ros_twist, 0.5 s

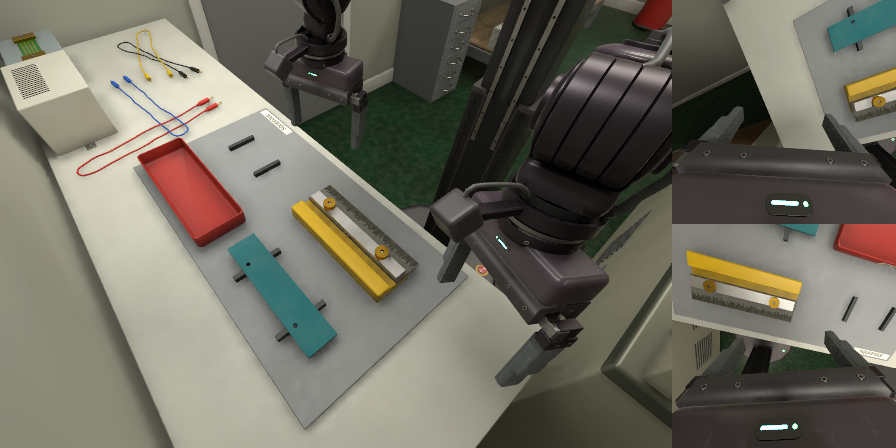R 425 -117 207, 0 0 -100, 23 -97 0, 110. L 550 236 226, 26 8 -96, -53 -82 -21, 110. Base. Camera 737 223 554, -42 -43 -80, -70 71 -1

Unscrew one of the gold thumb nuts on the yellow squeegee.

right_twist: {linear: {x: -0.002, y: 0.001, z: 0.001}, angular: {x: 0.00, y: 0.00, z: 0.00}}
right_gripper: {position: 0.110}
left_twist: {linear: {x: -0.002, y: 0.001, z: 0.001}, angular: {x: 0.00, y: 0.00, z: 0.00}}
left_gripper: {position: 0.110}
cmd_vel: {linear: {x: 0.032, y: 0.008}, angular: {z: 0.127}}
